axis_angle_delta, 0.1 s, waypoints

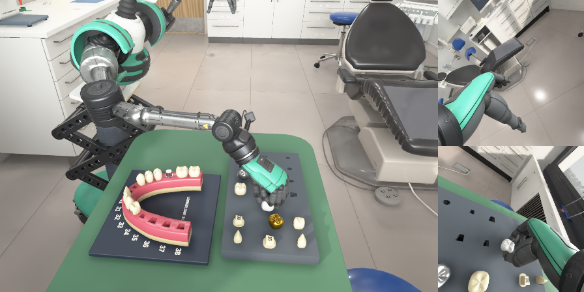R 635 -600 45, -1 0 -100, 96 -28 -1, 14, tips 15 26 124, 15 67 125, 6 43 74, -10 40 66, -21 39 59. L 408 435 278, 0 0 -100, -100 0 0, 96, tips 15 12 123, 21 -106 124, 4 -106 125, -13 -107 122, -28 -104 102. Base. Camera 584 -1186 584, -10 83 -55, 99 11 -1

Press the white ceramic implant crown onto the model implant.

right position: 0.0 0.0 0.0; gripper: 0.0; thumb: 0.2 2.0 -0.6; index: 0.3 -1.9 -0.6; middle: 0.0 0.0 -0.4; ring: 0.0 0.0 -0.4; little: 0.0 0.0 -0.3
left position: 0.0 0.0 0.1; rotation: 0.31 0.91 -0.29 0.2
base: 0.0 0.0 0.0
